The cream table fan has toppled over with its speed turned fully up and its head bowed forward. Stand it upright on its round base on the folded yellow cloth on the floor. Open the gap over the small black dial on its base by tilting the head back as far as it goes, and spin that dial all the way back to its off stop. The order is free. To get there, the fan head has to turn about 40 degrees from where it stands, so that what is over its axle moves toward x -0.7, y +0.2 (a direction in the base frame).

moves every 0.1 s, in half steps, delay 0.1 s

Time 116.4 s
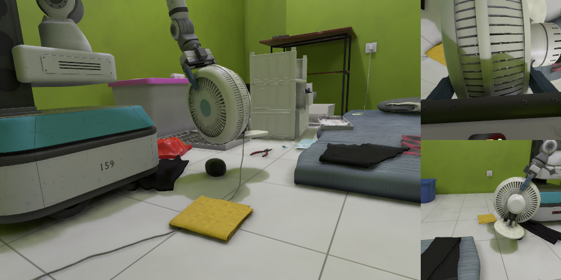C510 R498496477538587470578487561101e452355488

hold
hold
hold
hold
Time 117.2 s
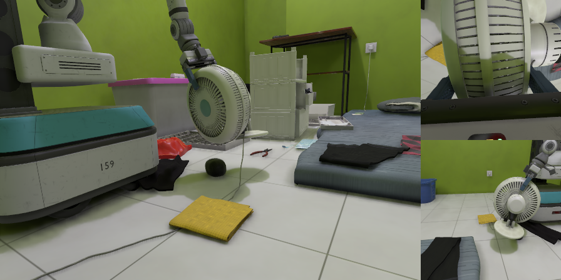C510 R498496477538587470578487561101e452355488

hold
hold
hold
hold
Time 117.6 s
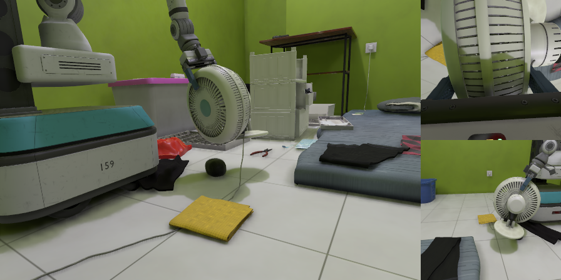C510 R498496477538587470578487561101e452355488

hold
hold
hold
hold
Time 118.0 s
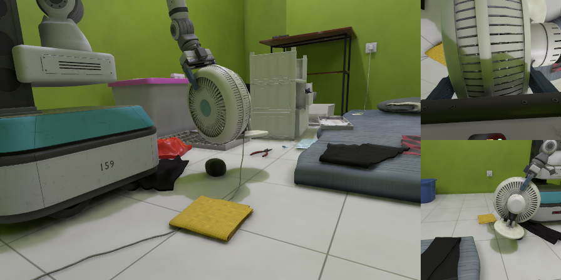C510 R498496477538587470578487561101e452355488

hold
hold
hold
hold
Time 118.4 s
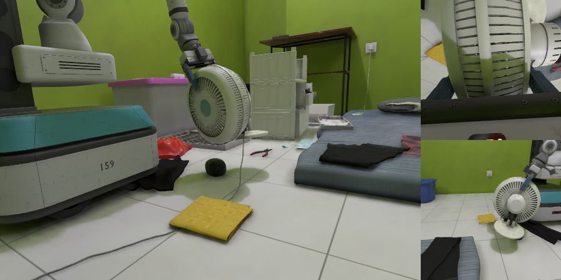C510 R498496477538587470578487561101e452355488

R504490498
R504492480499496498500
R509492456499494503500
R513492432499490507500
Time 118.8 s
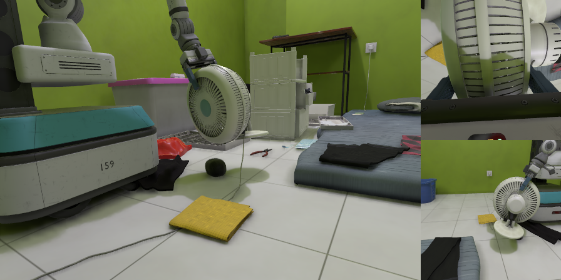C510 R498496475537588470577488562101e453354484

R519490421501488506500
R522492413502484505500
R521496407503484507500
R519502403505482506500
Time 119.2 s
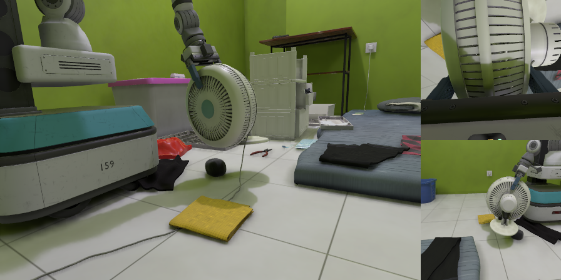C510 R502497459532592475571494570101e455354469

R518504404508482503500
R516504405510480502500
R512506406508482503500
R508506417504484500500
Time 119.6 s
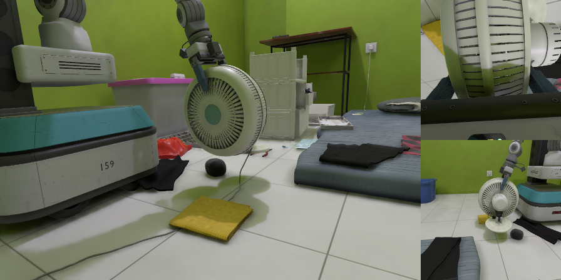C510 R505500439529595486561493579101e456358451

R510502431503486497500
R512498440506488495500
R511500429509484496500e490520441
R509502414508480494500e494522428
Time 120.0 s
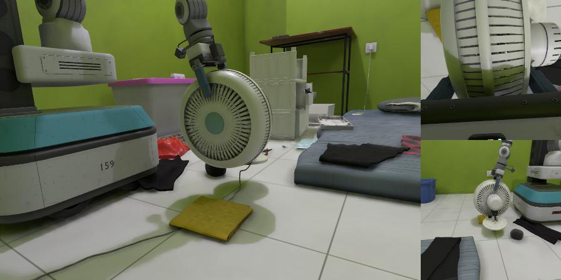C510 R505504425527596491553493585101e455362441

R512510396507474492500
R509528371507470490500
R503518376500474491500
R500508403499476494500
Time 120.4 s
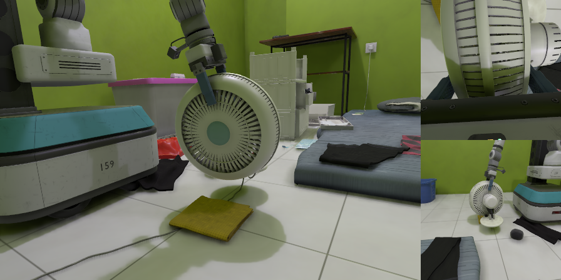C510 R506508406530595499538489592101e454368425

R494514401504476494500
R492514400501478493500
R488512402502478495500
R483512405502480495500
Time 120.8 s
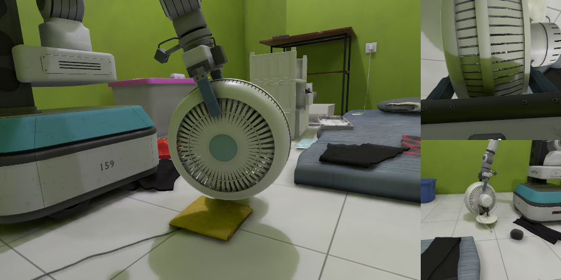C510 R506512386532595505521488597101e450376411

R475512412502482495500
R473512422500484496500
R468510440501486497500
R467512458503488497500
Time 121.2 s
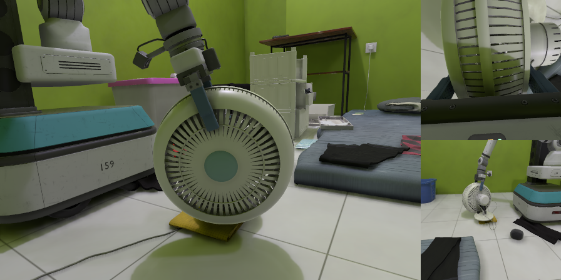C510 R501516369532595508507489599101e445384401

R472512478505492496500
R478514490505494502500
R488514499505496502500
R497512499
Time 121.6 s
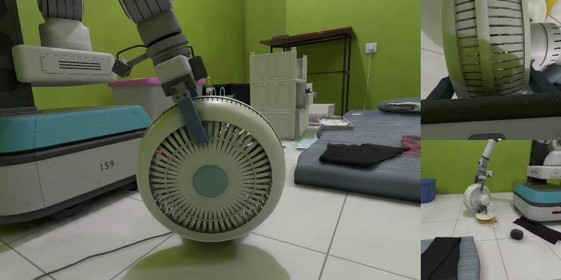C510 R496520364531595511501488599101e443387397

hold
R500502500
hold
hold
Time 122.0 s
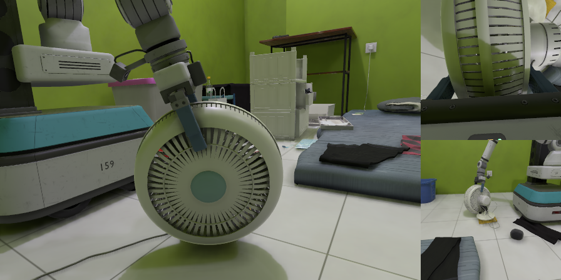C510 R496521364531594513500486599101e443389396

R501500502
hold
hold
hold
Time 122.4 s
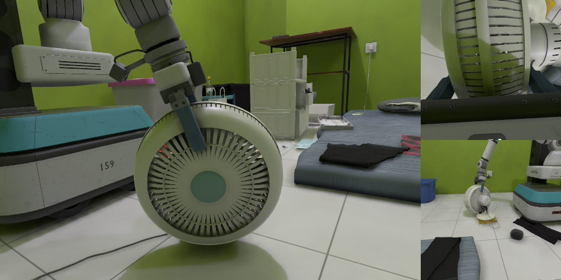C510 R496521364531594513500486599101e443389396

hold
hold
hold
hold
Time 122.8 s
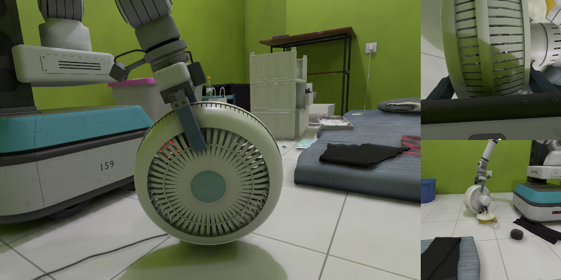C510 R496521364531594513500486599101e443389396

hold
hold
hold
hold
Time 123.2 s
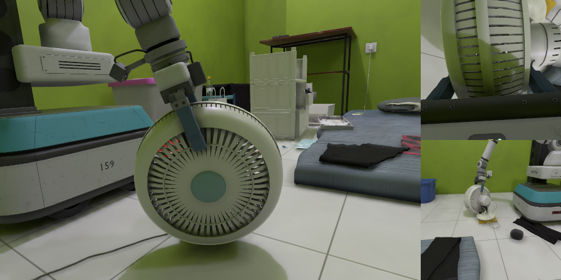C510 R496521364531594513500486599101e443389396

hold
hold
hold
hold
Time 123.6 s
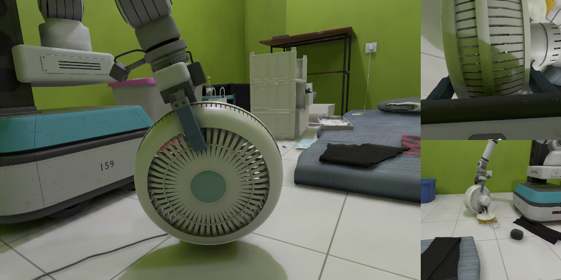C510 R496521364531594513500486599101e443389396

hold
hold
hold
hold
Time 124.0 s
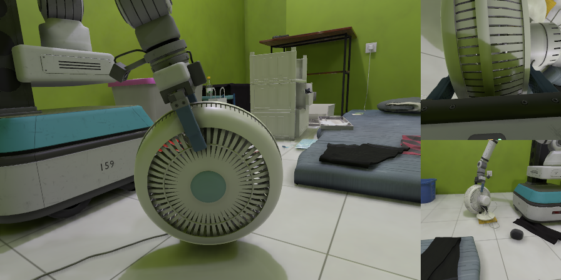C510 R496521364531594513500486599101e443389396

hold
hold
hold
hold
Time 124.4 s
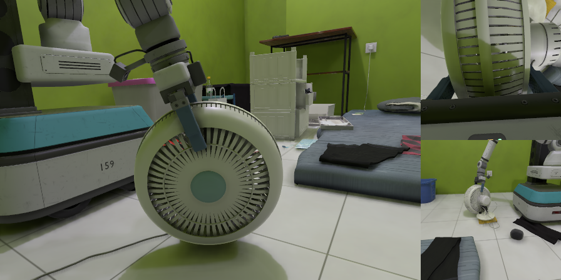C510 R496521364531594513500486599101e443389396

hold
hold
hold
hold
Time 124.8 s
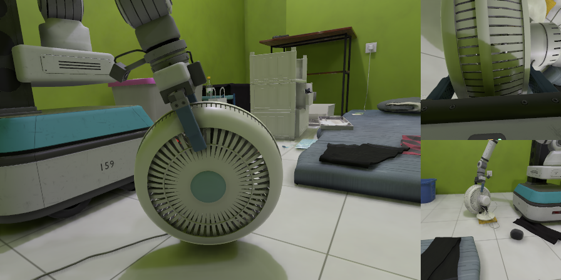C510 R496521364531594513500486599101e443389396

hold
hold
hold
hold
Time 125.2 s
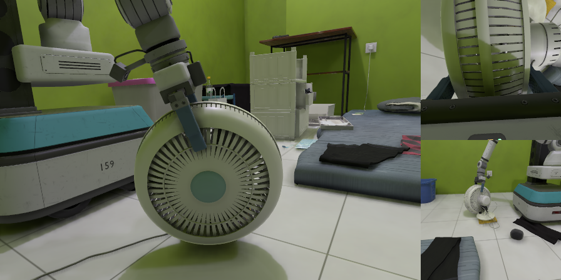C510 R496521364531594513500486599101e443389396

hold
hold
hold
hold
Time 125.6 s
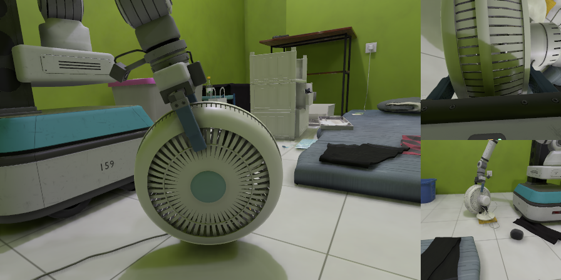C510 R496521364531594513500486599101e443389396

hold
hold
hold
hold
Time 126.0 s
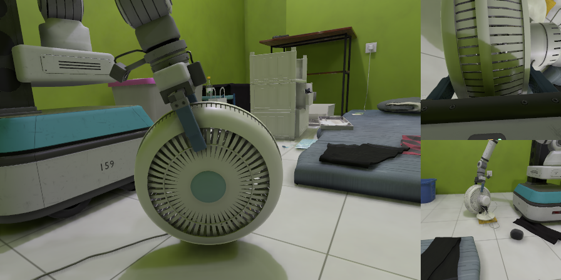C510 R496521364531594513501486599101e443389396

hold
hold
hold
hold
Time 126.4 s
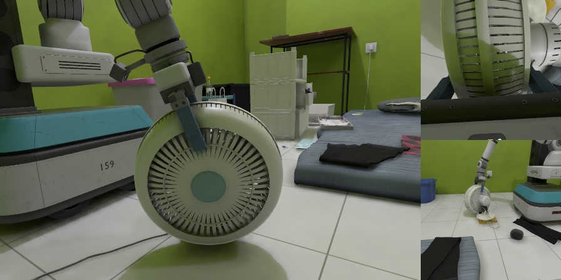C510 R496521364531594513501486599101e443389396

hold
hold
hold
hold
